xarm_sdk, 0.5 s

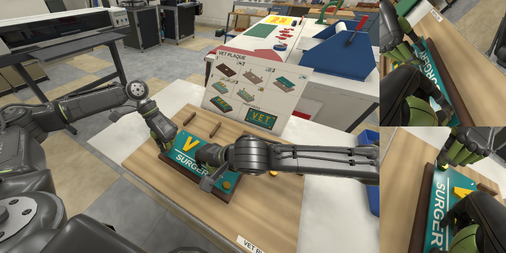R 350 93 71, 1 0 -100, 49 87 1, 18, tips 14 24 124, 15 72 125, 6 44 75, -10 40 66, -21 39 60. L 371 256 78, -1 1 -100, 22 97 0, 0, tips 20 -45 120, 17 -53 123, 6 -45 64, -10 -42 57, -22 -41 51. Base. Camera 93 34 529, 66 29 -70, 40 -92 0
right.set_servo_cartesian([350.3, 93.1, 71.4, 179.5, 0.6, 150.9])
right.set_gripper_position(164)
right.move_thumb(13.8, 24.1, 124.1)
right.move_index(15.1, 71.6, 125.4)
right.move_middle(6.4, 43.6, 74.5)
right.move_ring(-9.6, 40.1, 66.4)
right.move_little(-21.2, 38.9, 59.6)
left.set_servo_cartesian([371.4, 256.3, 77.6, 179.8, -0.6, 167.1])
left.set_gripper_position(0)
left.move_thumb(20.2, -44.5, 120.3)
left.move_index(17.4, -53.4, 122.7)
left.move_middle(6.4, -44.6, 64.1)
left.move_ring(-9.8, -42.0, 57.0)
left.move_little(-21.9, -41.2, 51.5)
base.move(0.0, 0.0, 0.0)

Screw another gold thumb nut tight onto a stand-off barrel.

right.set_servo_cartesian([349.6, 91.2, 55.4, 179.7, 0.3, 150.8])
right.set_gripper_position(175)
right.move_thumb(18.3, 22.7, 125.1)
right.move_index(14.8, 71.2, 126.1)
right.move_middle(6.3, 43.6, 74.6)
right.move_ring(-9.6, 40.1, 66.6)
right.move_little(-21.0, 38.9, 59.7)
left.set_servo_cartesian([380.2, 258.2, 94.3, 179.8, 0.3, 183.7])
left.set_gripper_position(171)
left.move_thumb(15.0, -23.7, 124.3)
left.move_index(14.9, -71.5, 125.7)
left.move_middle(6.4, -43.5, 73.8)
left.move_ring(-9.7, -40.5, 64.6)
left.move_little(-21.3, -39.7, 58.5)
base.move(0.4, 0.0, 0.0)
